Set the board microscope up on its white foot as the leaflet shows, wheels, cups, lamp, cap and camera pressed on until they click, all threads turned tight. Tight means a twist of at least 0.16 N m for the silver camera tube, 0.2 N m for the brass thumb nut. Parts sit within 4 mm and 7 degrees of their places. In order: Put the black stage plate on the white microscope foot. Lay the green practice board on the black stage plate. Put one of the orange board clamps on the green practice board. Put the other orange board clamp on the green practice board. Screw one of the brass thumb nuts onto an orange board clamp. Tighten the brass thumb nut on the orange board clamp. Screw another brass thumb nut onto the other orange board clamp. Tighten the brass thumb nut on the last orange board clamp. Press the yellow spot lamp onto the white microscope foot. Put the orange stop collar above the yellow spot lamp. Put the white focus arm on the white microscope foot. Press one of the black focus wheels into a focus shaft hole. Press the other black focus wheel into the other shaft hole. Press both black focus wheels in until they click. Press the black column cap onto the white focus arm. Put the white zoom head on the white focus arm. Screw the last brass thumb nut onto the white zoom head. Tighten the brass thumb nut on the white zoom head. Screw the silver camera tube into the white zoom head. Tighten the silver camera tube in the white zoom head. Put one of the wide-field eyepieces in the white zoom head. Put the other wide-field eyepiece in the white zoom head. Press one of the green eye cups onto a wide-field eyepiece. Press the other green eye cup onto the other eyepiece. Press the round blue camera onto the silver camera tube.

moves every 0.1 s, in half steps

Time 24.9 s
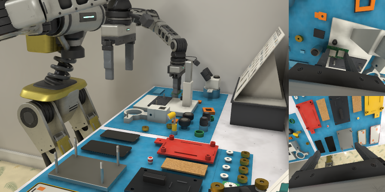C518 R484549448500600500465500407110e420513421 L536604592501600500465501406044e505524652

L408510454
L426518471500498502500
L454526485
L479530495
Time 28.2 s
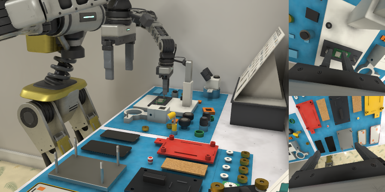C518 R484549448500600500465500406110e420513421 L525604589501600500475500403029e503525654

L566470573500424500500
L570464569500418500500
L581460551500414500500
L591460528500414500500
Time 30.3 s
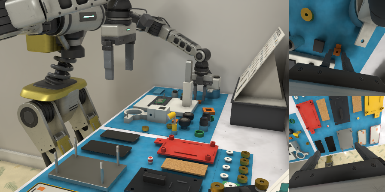C518 R484549448500600500465500406110e419513421 L567617602499600500595501468029e513532640

L500516500
L500510500500500500486
hold
hold
hold
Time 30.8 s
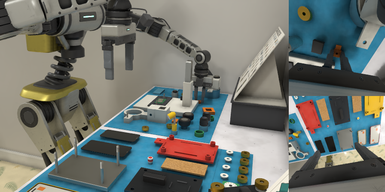C518 R484549448500600500465500406110e419513421 L567618602500600500595500468021e514533639

L500480500500504500500
L500456500500512500500
L500434500500534500500
L496426501500558500500e495464519
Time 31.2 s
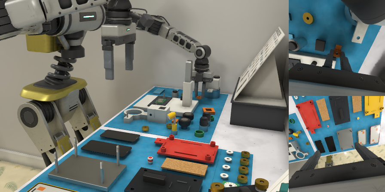C518 R484549448500600500465500406110e419513421 L567610602500600500590500457021e513530642

L494428499500578500500
L492434499500588500500
L490438500500592502500
L488440500500594502500
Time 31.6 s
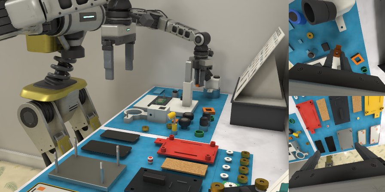C518 R484549448500600500465500406110e420513421 L565596602500600500549500413021e511524646

L482442499500596500500
L474448496500596500500
L462464496500594502500e483482522
L450484497500594502500e478484525
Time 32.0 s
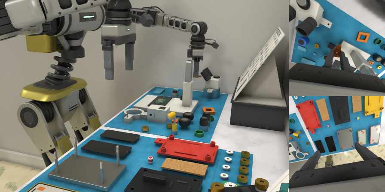C518 R484549448500600500465500406110e420513421 L560585602500600500481500402021e508520650

L446506496500594500500
L446522496500594500500
L446530496500594502500
L448532496500594502500
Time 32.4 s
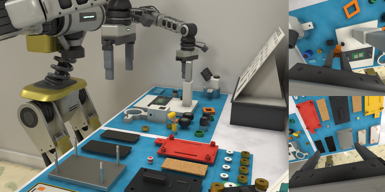C518 R484549448500600500465500406110e420513421 L548589601500600500423500436021e503520655

L448532496500594502500
L448530496498594500500
L442530495498592500500
L438530495500586500500
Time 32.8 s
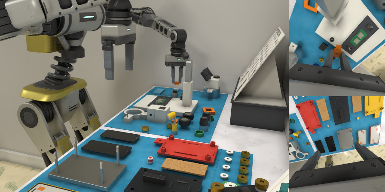C518 R484549448500600500465500406110e420513421 L537595600500600500400500500021e499522658

L436530494500566500500
L440530495500542502500
L458534496500520502500
L480536499
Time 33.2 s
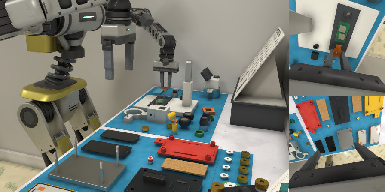C518 R484549448500600500465500406110e420513421 L525602599500600500406500534021e496523660

L494524499500502500500
hold
hold
hold
L500502498500498498500
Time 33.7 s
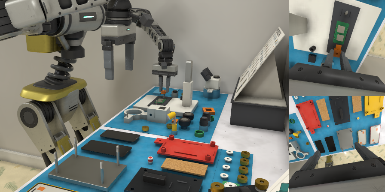C518 R484549448500600500465500406110e420513421 L524605599500600500406500535021e496524660

L500504498
L500506498
L502508500e507496495
L500512500
